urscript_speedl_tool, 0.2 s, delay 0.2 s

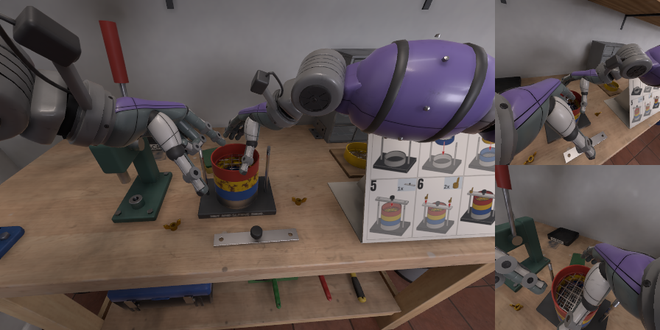R -31 237 356, -46 88 -14, -28 0 96, 96, tips 15 -26 115, 21 119 116, 4 120 117, -12 120 113. L -55 171 236, 66 75 -7, -11 1 -99, 71, tips 15 12 123, 15 -105 124, 6 -44 74, -10 -40 66. Base. Head -4 38. Camera 386, 0 61 79, 100 0 0

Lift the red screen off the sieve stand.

speedl(in_tool([-0.006, 0.000, 0.011, 0.00, 0.00, 0.00]), a=5) # right
rq_move(0) # right
set_thumb([0.000, 0.000, 0.000]) # right
set_index([0.000, 0.000, 0.000]) # right
set_middle([0.000, 0.000, 0.000]) # right
set_ring([0.000, 0.000, 0.000]) # right
speedl(in_tool([-0.018, -0.138, -0.106, 0.04, -0.36, -0.09]), a=5) # left
rq_move(64) # left
set_thumb([0.000, 0.000, 0.000]) # left
set_index([0.000, 0.000, 0.000]) # left
set_middle([0.000, 0.000, 0.000]) # left
set_ring([0.000, 0.000, 0.000]) # left
set_base([0.000, 0.000, 0.00])
set_head([0.00, 0.00])
